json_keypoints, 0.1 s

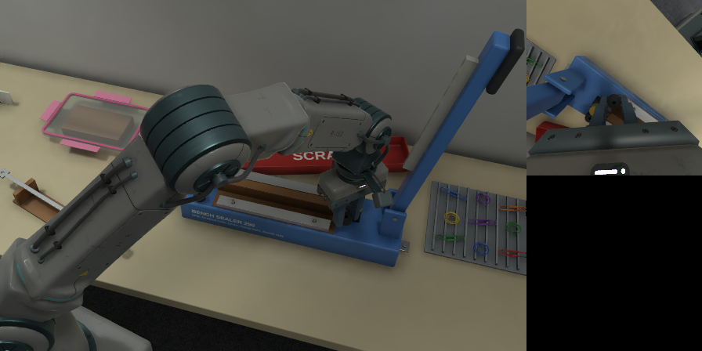R 522 -316 103, 0 -1 -100, -81 58 -1, 24. Base. Camera -138 -466 951, 60 29 -75, 45 -89 2
{"arm": {"points": [521.5, -315.2, 223.5, 539.3, -328.9, 103.6, 503.8, -303.7, 103.4]}, "base": [0.0, 0.0, 0.000]}

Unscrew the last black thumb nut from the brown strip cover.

{"arm": {"points": [522.7, -322.1, 209.4, 529.5, -331.6, 89.5, 516.7, -316.2, 89.2]}}
